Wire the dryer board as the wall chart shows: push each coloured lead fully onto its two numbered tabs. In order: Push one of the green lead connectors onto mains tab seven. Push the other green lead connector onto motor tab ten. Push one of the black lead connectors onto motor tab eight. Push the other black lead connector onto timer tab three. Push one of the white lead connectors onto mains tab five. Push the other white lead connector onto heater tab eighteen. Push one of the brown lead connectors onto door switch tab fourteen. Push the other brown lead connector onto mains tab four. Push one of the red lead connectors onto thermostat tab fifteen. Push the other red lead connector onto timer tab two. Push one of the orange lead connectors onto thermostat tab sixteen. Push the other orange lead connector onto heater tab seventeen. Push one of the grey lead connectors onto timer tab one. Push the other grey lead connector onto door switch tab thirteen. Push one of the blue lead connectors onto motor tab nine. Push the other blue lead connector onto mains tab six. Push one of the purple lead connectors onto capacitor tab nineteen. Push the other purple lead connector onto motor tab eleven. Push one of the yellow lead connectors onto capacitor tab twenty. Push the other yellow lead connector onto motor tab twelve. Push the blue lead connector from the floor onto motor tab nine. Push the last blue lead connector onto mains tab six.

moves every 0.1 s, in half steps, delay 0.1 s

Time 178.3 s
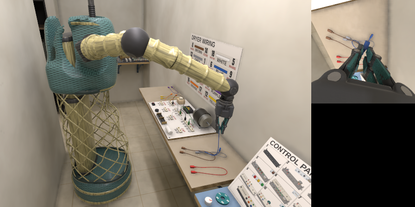C526 R596641467500600500598500479011e488532452

hold
hold
hold
hold
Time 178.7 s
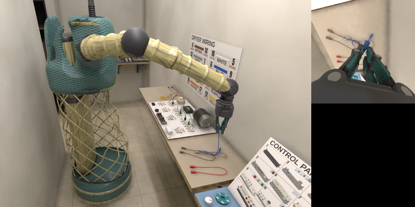C526 R596641467500600500598500479011e488532452

hold
hold
hold
hold
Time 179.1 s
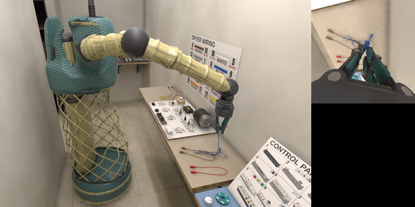C526 R596641467500600500598500479011e488532452

hold
R501502498500508500500
R503504493500518500500
R508510486497536501500
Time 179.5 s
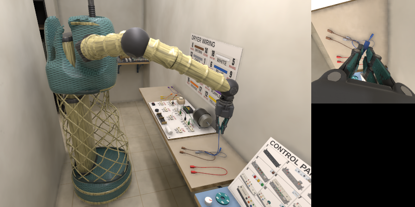C526 R596641467500600500597500477011e488532452

R511514479497554501500
R515518476497568501500
R516522474497576503500
R513526471496580505500
